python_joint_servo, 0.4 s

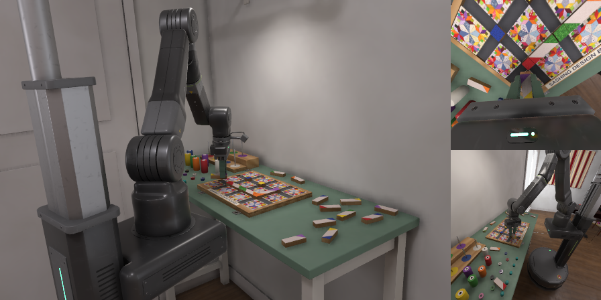R joints -30 46 93 3 39 84, 504 189 61, 2 5 -100, -83 -55 -4, 21. Torso joints 475. Base. Camera -456 -707 478, 72 66 -24, 66 -75 -6
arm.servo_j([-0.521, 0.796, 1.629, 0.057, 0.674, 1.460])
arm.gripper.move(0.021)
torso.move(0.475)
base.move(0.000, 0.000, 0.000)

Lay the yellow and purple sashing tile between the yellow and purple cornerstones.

arm.servo_j([-0.262, 0.782, 1.674, 0.063, 0.590, 1.751])
arm.gripper.move(0.000)
